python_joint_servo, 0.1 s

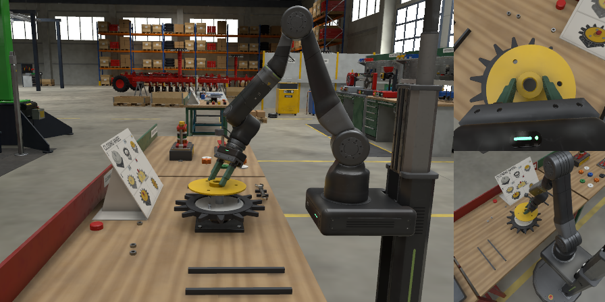R joints 12 32 106 59 30 82, 499 -31 143, 46 34 -82, 60 -80 1, 54. Torso joints 496. Base. Camera 491 1293 510, -2 -98 -19, -100 2 1
arm.servo_j([0.211, 0.566, 1.847, 1.026, 0.522, 1.429])
arm.gripper.move(0.054)
torso.move(0.496)
base.move(0.000, 0.000, 0.000)

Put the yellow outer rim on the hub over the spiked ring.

arm.servo_j([0.126, 0.548, 1.889, 1.080, 0.447, 1.463])
arm.gripper.move(0.045)
